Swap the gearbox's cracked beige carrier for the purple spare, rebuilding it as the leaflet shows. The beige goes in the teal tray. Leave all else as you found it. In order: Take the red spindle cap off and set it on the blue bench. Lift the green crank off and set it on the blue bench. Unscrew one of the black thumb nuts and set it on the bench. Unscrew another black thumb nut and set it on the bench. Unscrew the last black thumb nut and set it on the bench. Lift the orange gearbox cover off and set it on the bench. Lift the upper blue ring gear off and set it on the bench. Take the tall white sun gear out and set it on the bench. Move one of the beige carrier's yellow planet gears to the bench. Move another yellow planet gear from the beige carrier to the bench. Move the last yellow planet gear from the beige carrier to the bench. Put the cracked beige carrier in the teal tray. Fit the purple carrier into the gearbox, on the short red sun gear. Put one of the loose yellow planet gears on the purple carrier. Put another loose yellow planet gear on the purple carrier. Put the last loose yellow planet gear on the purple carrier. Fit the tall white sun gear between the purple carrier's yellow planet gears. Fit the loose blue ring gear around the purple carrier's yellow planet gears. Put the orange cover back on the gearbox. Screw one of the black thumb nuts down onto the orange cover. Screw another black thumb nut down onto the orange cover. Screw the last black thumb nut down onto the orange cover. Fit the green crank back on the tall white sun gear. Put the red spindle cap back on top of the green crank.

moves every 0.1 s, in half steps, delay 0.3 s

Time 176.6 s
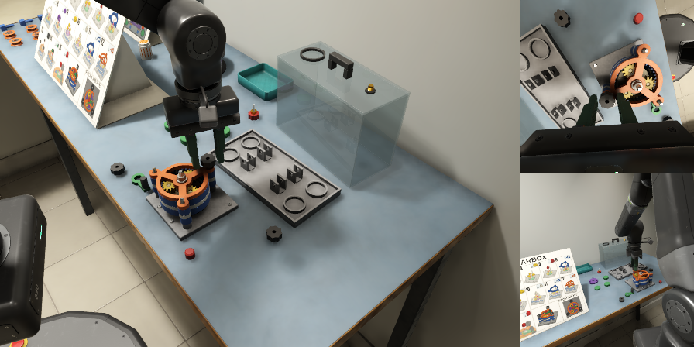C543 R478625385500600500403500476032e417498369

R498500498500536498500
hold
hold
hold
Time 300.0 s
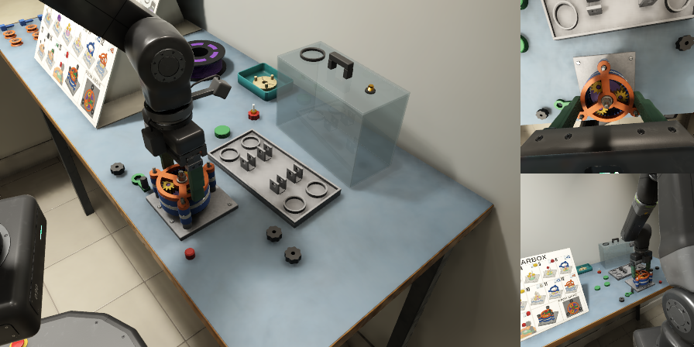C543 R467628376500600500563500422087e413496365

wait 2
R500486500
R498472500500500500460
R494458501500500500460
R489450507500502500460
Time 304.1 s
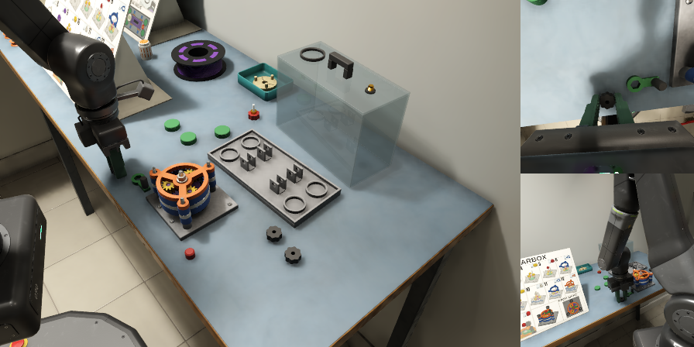C543 R430643399500600499557500418025e401498384

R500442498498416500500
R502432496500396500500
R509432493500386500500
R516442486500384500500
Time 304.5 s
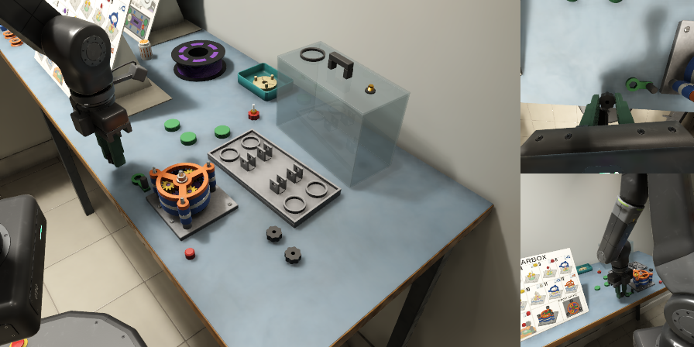C543 R430635399500600500579500439025e397494376

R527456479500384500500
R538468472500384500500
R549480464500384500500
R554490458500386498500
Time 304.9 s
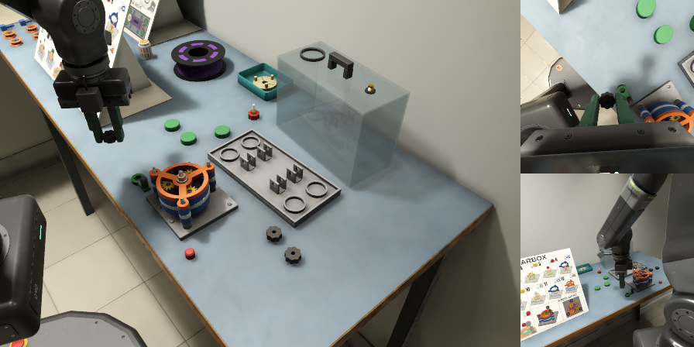C543 R433621397500600500598500518025e389490362

R558498455500390498500
R558500455498392498500
R551502460498402498500
R542502467500416498500
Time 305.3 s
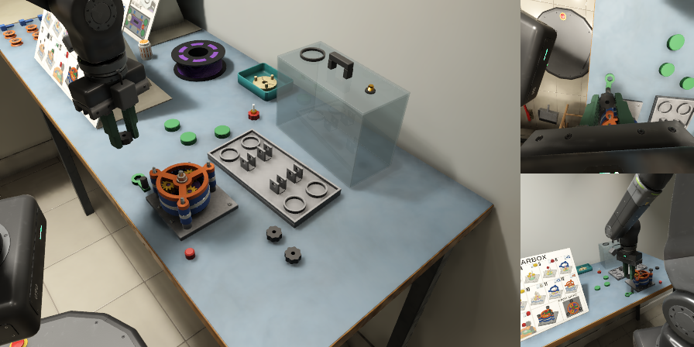C543 R443617389500600501552500585025e389490358

R527508479500440500500
R513514490500464500500
R504512497498482500500
hold
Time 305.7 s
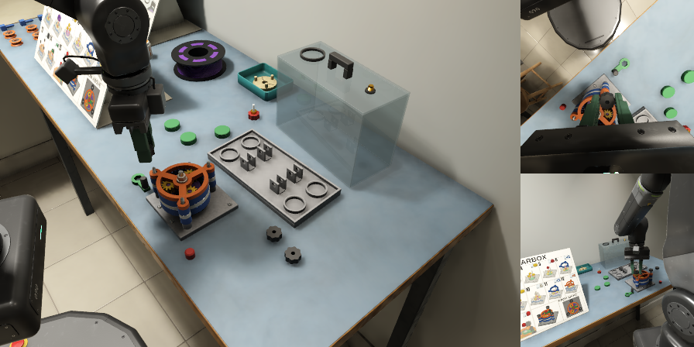C543 R454618381500600500488500599025e395491359

hold
R498508500
R498516500
R500518500
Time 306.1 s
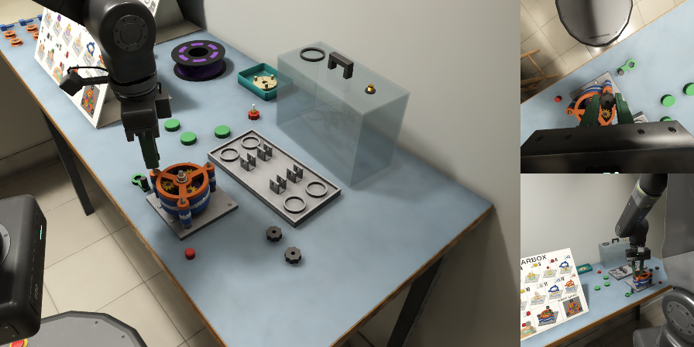C543 R455620381500600499476501597025e398491361

R500516500
R498516500
R498512500
R498508500
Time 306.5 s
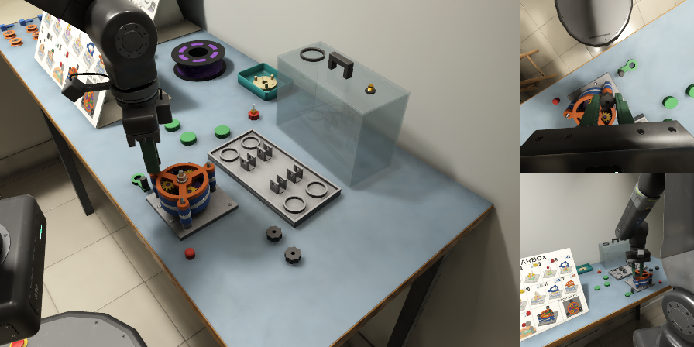C543 R455623381500600499477501597025e400492362

hold
R500502500
hold
R500502500502504500500
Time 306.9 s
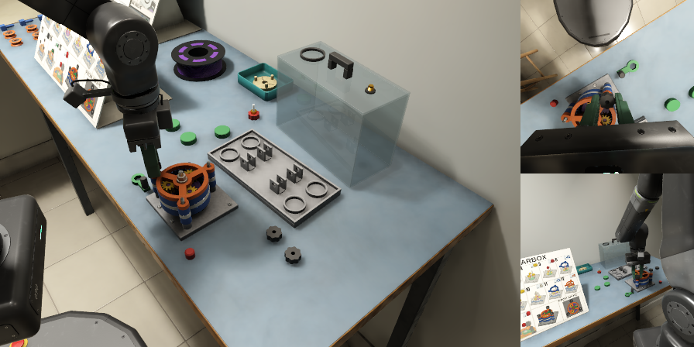C543 R455625381500600499477500597025e402493364

R500502500502528498500
R500502500500558498500
R500502498500588500500
R500502498500608500500
R500502498500616500500
R500502498500618500500
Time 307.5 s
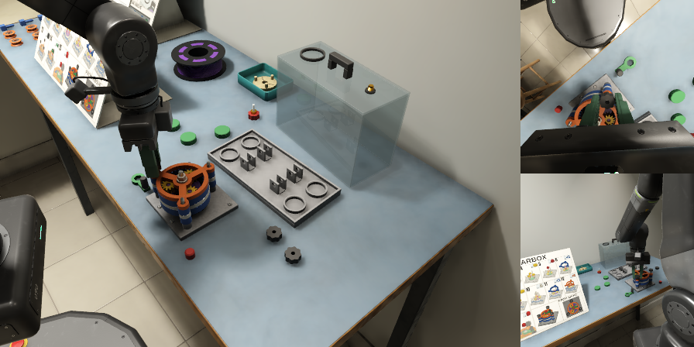C543 R455625381500600500497500600025e402493363

R500502498500618500500
R498502500500620500500
R498502500500620500500
R498502500500618500500
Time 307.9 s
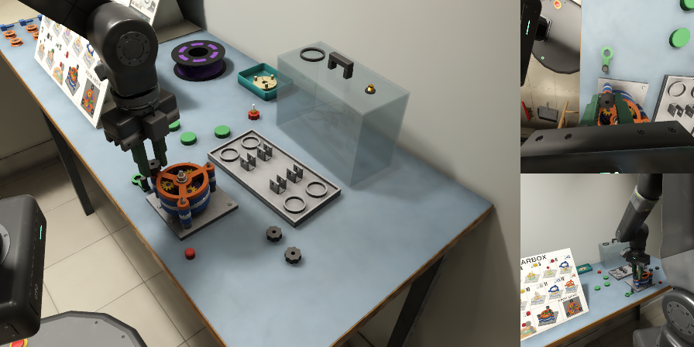C543 R455625381500600500571500570025e402493363

R498502500500618500500
R498502500500618500500
R498502500500618500500
R498502500500620500500
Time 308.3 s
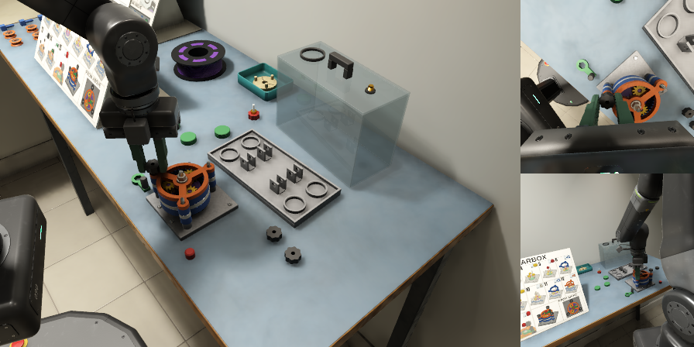C543 R454625381500600500600500491025e402493363

R498502500500620500500
R500502500500618500500
R500502500500618500500
R500502500500618500500
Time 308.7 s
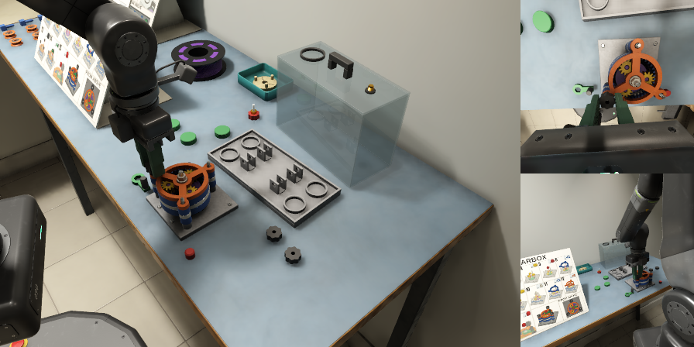C543 R454625381500600500558500418025e402493363

R500502500500618500500
R500502500500620500500
R500502500500620500500
R500502500500618500500
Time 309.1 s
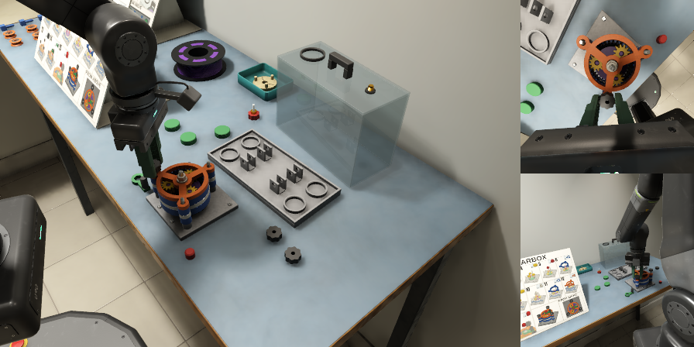C543 R454625381500600500476500403025e402493363

R500502500500618500500
R500502500500614500500
R500502500500594500500
R500502500500570500510
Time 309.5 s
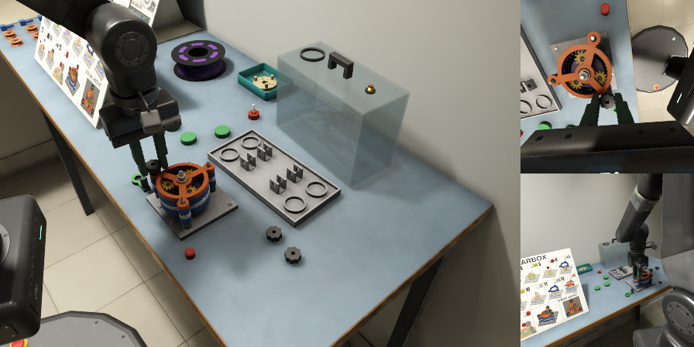C543 R454625381500600500410500456025e402493363

R500502500500538500507
R500502500500514500500
hold
hold
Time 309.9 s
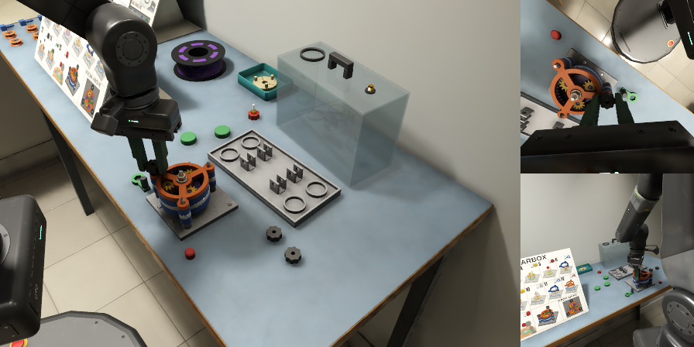C543 R455625381500600500403500523025e402493364

hold
R498498498500496500500
R498498498500472500500
R498498498500442500500
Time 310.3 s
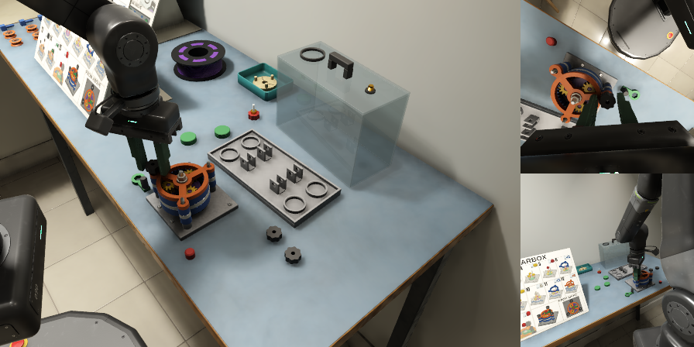C543 R455626381500600500404500529032e402493364

R500498500500412500500
R500498500500394500500
R500498500500386500500
R498500500500384500500
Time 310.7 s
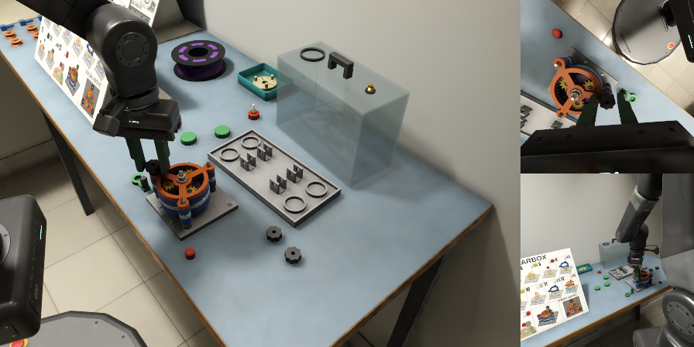C543 R454626381500600500400500508032e402493364

R498500500500382500500
R498500498500382500500
R500500498500384500500
R500500500500384500500
